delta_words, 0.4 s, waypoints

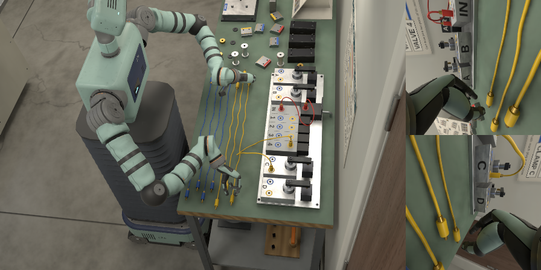R -99 1575 868, -12 71 -69, 99 0 -17, 10, tips 13 23 104, 13 55 105, 6 36 62. L -3 1575 1437, 11 70 70, -99 0 16, 11, tips 13 -23 104, 13 -56 106, 5 -36 62. Base. Camera 1615, -11 80 59, 99 13 0

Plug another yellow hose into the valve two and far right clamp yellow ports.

R right 1 down 26 away 1 ccw 1 tipright 1 open 1t500500500i500500500m500500500 L down 26 near 1 cw 2 tipright 1 open 1t500501500i500500500m500500500 B500500500
